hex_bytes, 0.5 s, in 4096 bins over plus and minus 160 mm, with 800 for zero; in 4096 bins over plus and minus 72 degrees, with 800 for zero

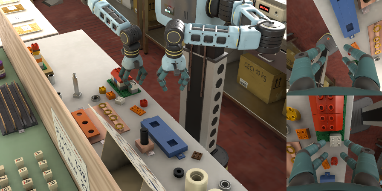R -58 834 1307, 1 100 2, 88 -2 47, 42, tips 19 -28 131, 19 31 131, -19 23 130, -19 -24 130. L 96 728 1118, 1 100 9, -100 1 -5, 44, tips 19 30 131, 19 -30 131, -19 -30 131, -19 30 131. Base. Camera 899, -1 57 82, 100 2 0

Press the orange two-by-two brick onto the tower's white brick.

BCC69E43E8047FB801A5180080080080080080080081E80F8008008004A2C459B57CD74870C9AD800800800800800800800800800800800800800800800
